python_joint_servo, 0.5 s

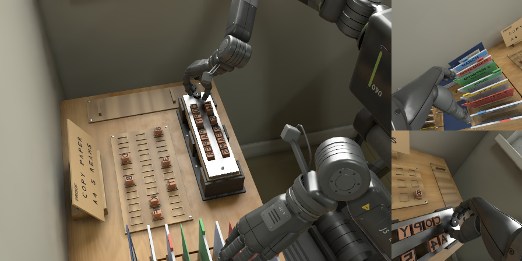R joints 108 68 -125 124 -131 86 -61, 407 -379 95, -1 0 -100, 55 -84 -1, 30, tips 15 24 125, 23 69 126, 6 69 125, -10 41 66, -22 39 60. L joints 78 37 -40 97 52 -105 37, 551 229 324, -1 0 -100, -100 0 1, 96, tips 15 12 123, 21 -106 124, 4 -106 125, -13 -107 122, -28 -104 102. Torso joints 281. Base. Camera 777 508 1015, -25 -61 -75, -93 37 1
right.servo_j([1.888, 1.188, -2.184, 2.162, -2.283, 1.502, -1.059])
right.gripper.move(0.030)
right.move_thumb(0.015, 0.024, 0.125)
right.move_index(0.023, 0.069, 0.126)
right.move_middle(0.006, 0.069, 0.125)
right.move_ring(-0.010, 0.041, 0.066)
right.move_little(-0.022, 0.039, 0.060)
left.servo_j([1.368, 0.649, -0.697, 1.697, 0.911, -1.828, 0.649])
left.gripper.move(0.096)
left.move_thumb(0.015, 0.012, 0.123)
left.move_index(0.021, -0.106, 0.124)
left.move_middle(0.004, -0.106, 0.125)
left.move_ring(-0.013, -0.107, 0.122)
left.move_little(-0.028, -0.104, 0.102)
torso.move(0.281)
base.move(0.000, 0.000, 0.000)

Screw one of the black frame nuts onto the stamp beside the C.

right.servo_j([1.943, 1.533, -2.193, 2.143, -2.221, 0.828, -2.283])
right.move_middle(0.007, 0.069, 0.125)
right.move_little(-0.021, 0.039, 0.060)
left.servo_j([1.369, 0.648, -0.698, 1.694, 0.910, -1.827, 0.648])
